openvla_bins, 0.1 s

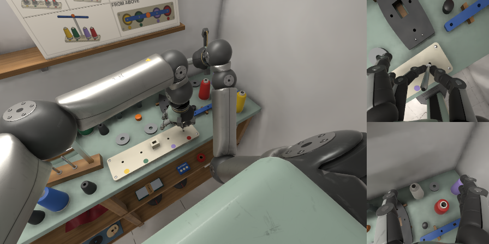R 59 -257 697, -18 -25 95, 97 -18 14, 126, tips 0 -75 145, 23 74 147, 0 74 147, -23 74 147. L -6 8 666, 3 41 91, 100 8 -6, 3, tips 0 12 145, 23 -79 145, 0 -9 147, -23 -79 144. Base. Camera 592, 0 -62 -78

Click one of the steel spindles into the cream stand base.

128 128 128 128 128 128 255 128 128 128 128 128 128 128 128 128 128 128 128 128 129 129 128 128 128 0 128 125 127 128 128 128 128 131 126 128 127 127 128 128 128
